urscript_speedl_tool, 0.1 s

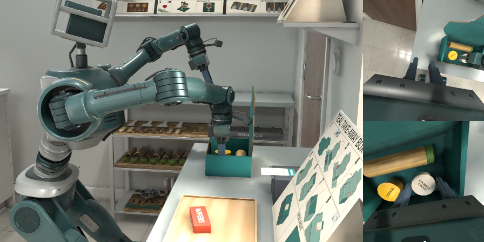R 132 442 1468, 0 100 -2, -12 -1 -99, 64. L 109 238 1742, 37 93 -5, -13 -1 -99, 28. Base. Camera 476, 0 21 98, 100 0 0

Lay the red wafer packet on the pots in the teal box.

speedl(in_tool([0.003, 0.041, -0.215, 0.00, -0.01, 0.44]), a=5) # right
rq_move(114) # right
speedl(in_tool([0.000, 0.000, 0.000, 0.00, 0.00, 0.00]), a=5) # left
rq_move(190) # left
set_base([0.000, 0.000, 0.00])
